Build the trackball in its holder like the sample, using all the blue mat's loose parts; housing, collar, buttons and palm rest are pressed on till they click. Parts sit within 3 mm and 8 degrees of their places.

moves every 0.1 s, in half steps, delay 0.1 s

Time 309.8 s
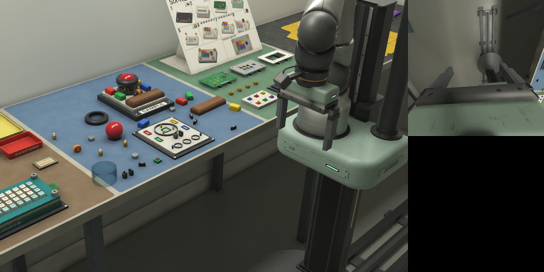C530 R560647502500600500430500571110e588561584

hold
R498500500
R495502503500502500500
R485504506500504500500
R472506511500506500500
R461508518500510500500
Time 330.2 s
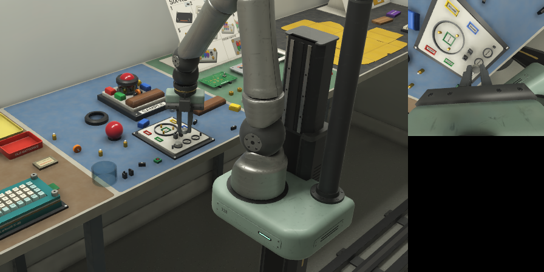C530 R496708611499600500600501500018e534580565

R506520499
R502510500
R500504500
hold
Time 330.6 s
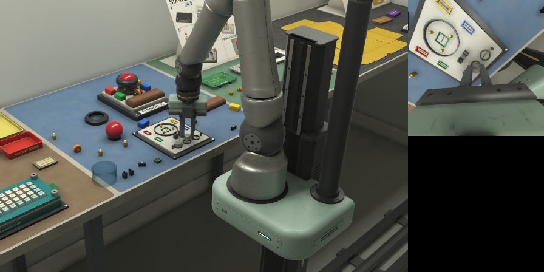C530 R497712611500600500600500500018e531581567

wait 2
R498504500
R499510502
R499510502
R500506500
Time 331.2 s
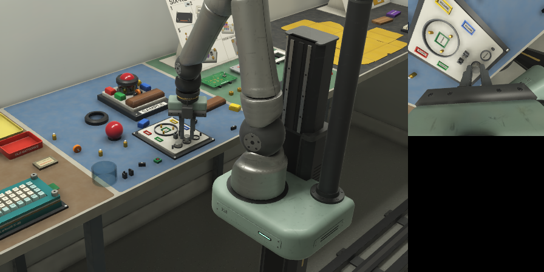C530 R497713611500600500600500499018e530581568

R500506498
R500506500
R500506500
R500506500
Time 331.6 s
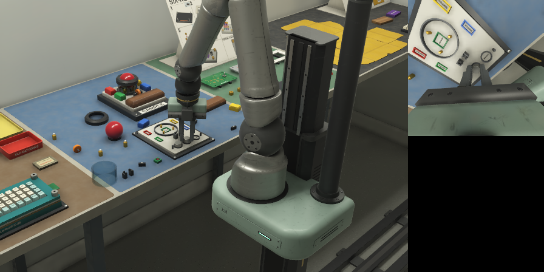C530 R497714611500600500600500500018e528582569

hold
hold
R500502500500500500510
hold
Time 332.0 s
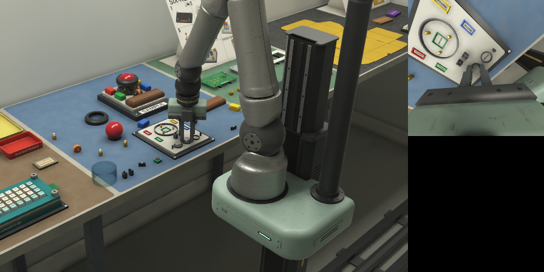C530 R497715611500600500600500500018e528582569

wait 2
R500500500
R500494500
R500486500
R500476500
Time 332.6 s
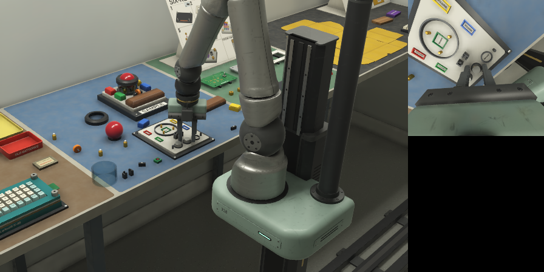C530 R497714611500600500600500500028e528582569

R500472502
R498474511500496500500
R495482524500492500500
R489492548500482500500
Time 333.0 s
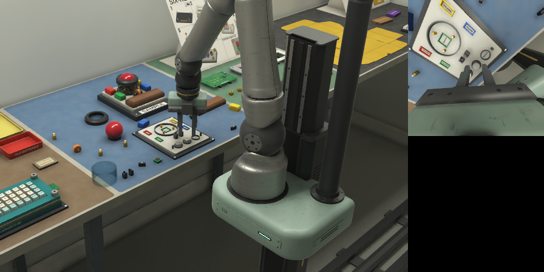C530 R497709612500600500600500501028e533581566

R482500572500470500500
R476506590500462500500
R475508601500460500500e455526568
R474508607500458500500
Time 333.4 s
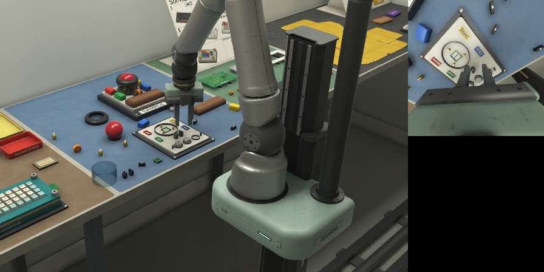C530 R493708627500600500598500521028e525583574

R474510607500456500500
R474510605500456500500
R475510603500460500500
R480508587502466501500
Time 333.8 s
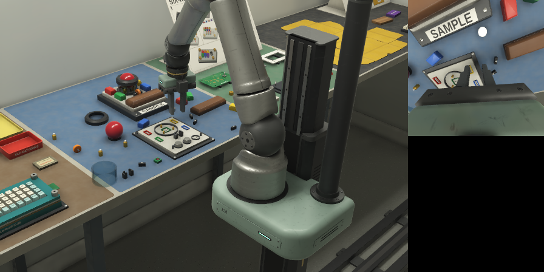C530 R487710651500600499585500552028e517591591

R481508568502472501500
R489506542502482500500
R495504522500492500500
R498500507
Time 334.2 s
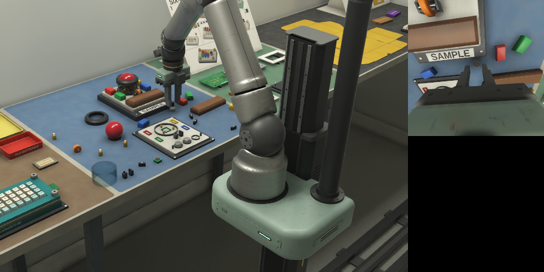C530 R484712666500600499572500569028e513598601

hold
hold
hold
R500508498502498500504
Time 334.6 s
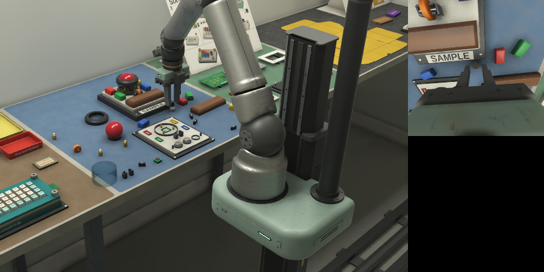C530 R483712667500600499572501570028e513598602

R501516496
R501522496500500500500
R500522500
R500516500
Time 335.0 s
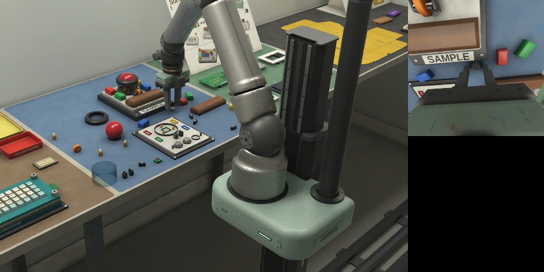C530 R484716667500600500571500570032e512599603

R500508500
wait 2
R500500500
hold
R500500500500500500482
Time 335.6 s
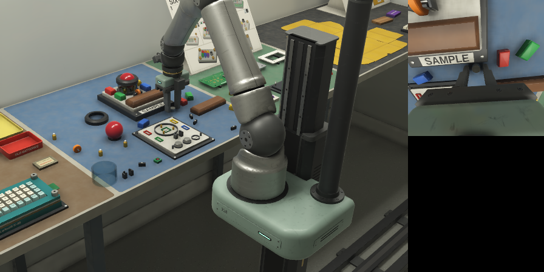C530 R483717667500600500571500570032e512600604

hold
hold
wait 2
R500492500
R500484500
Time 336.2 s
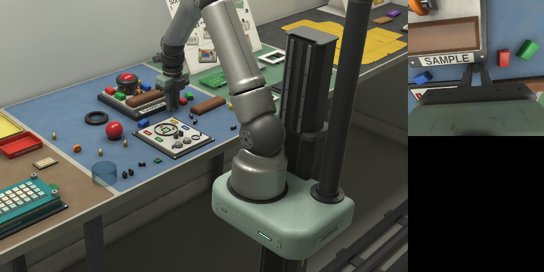C530 R483717667500600500571500570018e512600604

R500472500
R501466498
R505464488500504500500
R508468475500512500500
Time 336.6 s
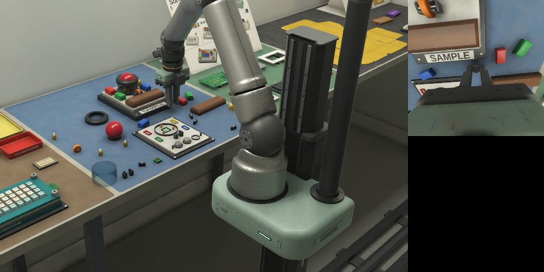C530 R484712666500600500571500570018e513598601

R519476452500522500500
R530486429498532500500
R536494411498542500500
R540498402500546498500
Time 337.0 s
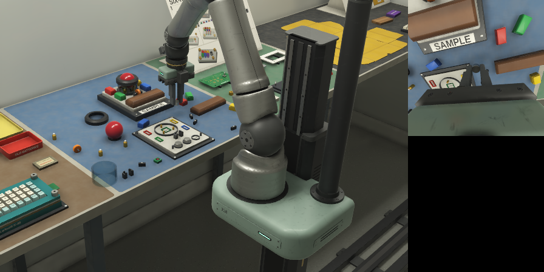C530 R488707656499600500582501558018e517591592

R541500398500546498500
R541500398500546500500
R541504404498544500500
R536508411498540500500
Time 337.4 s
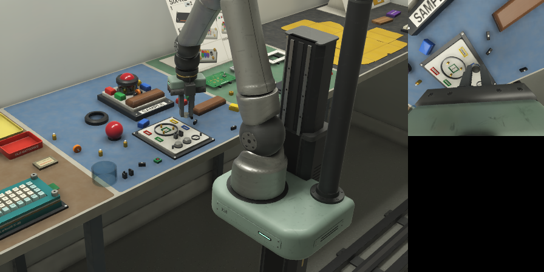C530 R497707634500600501597500525018e525584576

R527514432500532498500
R518518455500522498500
R509518479
R504512493498504500500
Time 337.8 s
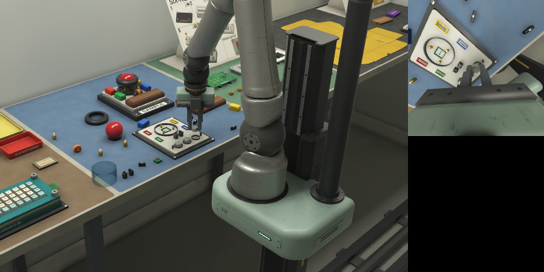C530 R503709618500600500600500501018e532581569

R500506500
hold
hold
R500500500
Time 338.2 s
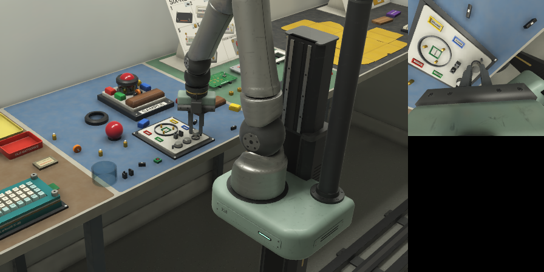C530 R504711618500600499600500499018e531581569

hold
R500504500
R500508500
R500510500
R500508500
R500506500
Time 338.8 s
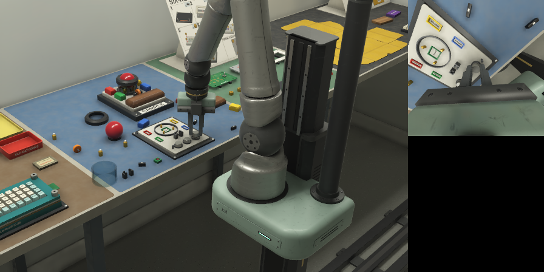C530 R504713618500600499600500499018e530582570

R500506500
R500506500
R500506500
hold
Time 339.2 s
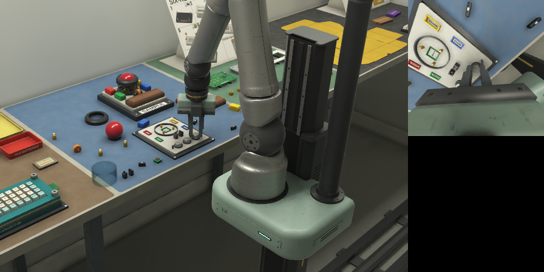C530 R504714618500600499600500499018e529582571

hold
hold
R500500500502500500510
hold
hold
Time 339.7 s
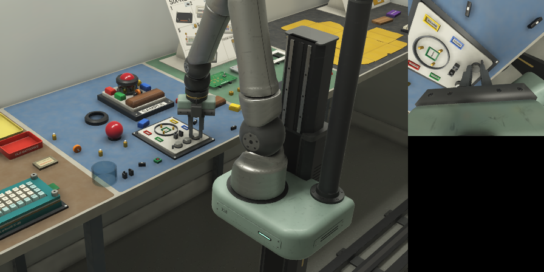C530 R504714618500600500600500499023e529582571

hold
R500496500
R500490500
R498482499500498500500
